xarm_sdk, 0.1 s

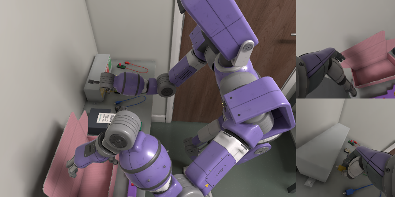R 553 -325 64, 16 -4 -99, -27 -96 0, 7, tips 14 36 124, 24 59 125, 5 57 124, -10 42 56. L 545 251 369, 0 0 -100, -100 0 0, 96, tips 15 12 123, 21 -106 124, 4 -106 125, -13 -107 122. Base. Camera 405 531 987, -6 -64 -77, -99 11 -2
right.set_servo_cartesian([552.6, -324.9, 64.1, -179.7, -9.5, -15.6])
right.set_gripper_position(60)
right.move_thumb(14.4, 36.2, 124.1)
right.move_index(23.8, 59.1, 125.4)
right.move_middle(5.4, 56.9, 124.2)
right.move_ring(-10.4, 42.2, 56.3)
left.set_servo_cartesian([545.0, 250.5, 368.6, 180.0, 0.0, -90.0])
left.set_gripper_position(850)
left.move_thumb(15.0, 12.0, 123.1)
left.move_index(21.1, -105.7, 124.2)
left.move_middle(4.0, -106.2, 125.3)
left.move_ring(-12.5, -106.9, 121.5)
base.move(0.0, 0.0, 0.0)

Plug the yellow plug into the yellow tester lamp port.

right.set_servo_cartesian([561.5, -326.6, 64.2, -179.7, -9.7, -15.9])
right.set_gripper_position(0)
right.move_thumb(17.1, 55.7, 116.8)
right.move_index(21.8, 48.1, 121.5)
right.move_middle(5.2, 49.6, 120.6)
right.move_ring(-10.4, 42.3, 56.2)
left.set_servo_cartesian([544.4, 250.6, 368.5, 180.0, 0.0, -90.0])
base.move(-0.3, -0.1, 0.0)
